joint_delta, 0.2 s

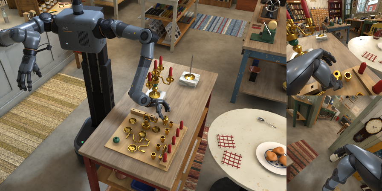R joints 78 44 -46 90 -124 92 -128, 606 -27 426, 0 0 -100, 100 0 0, 96, tips 17 -13 122, 29 106 123, 6 107 125, -18 107 121. L joints 70 87 -123 101 71 -76 -148, 345 628 97, 14 51 -85, 97 -26 1, 62, tips 17 -8 123, 27 -86 125, 6 -86 125, -13 -40 67. Torso joints 793. Base. Camera 1525 756 1205, -76 -17 -63, -22 98 0

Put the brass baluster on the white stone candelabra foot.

R500499500498500500499500 L487481501477506511497499t500500500i500500500m500500500r500501500 B500500500
